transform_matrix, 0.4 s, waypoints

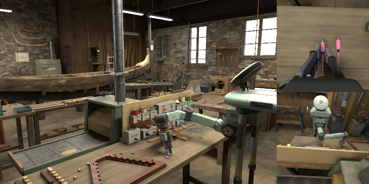R 499 401 22, -23 0 -97, -2 100 0, 13. Base. Camera -389 1554 698, 71 -69 -16, -70 -72 -2
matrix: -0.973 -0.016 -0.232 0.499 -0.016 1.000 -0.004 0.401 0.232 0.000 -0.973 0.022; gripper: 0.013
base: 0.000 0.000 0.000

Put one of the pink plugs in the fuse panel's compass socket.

matrix: -0.972 -0.017 -0.234 0.473 -0.018 1.000 0.000 0.289 0.234 0.004 -0.972 0.114; gripper: 0.008
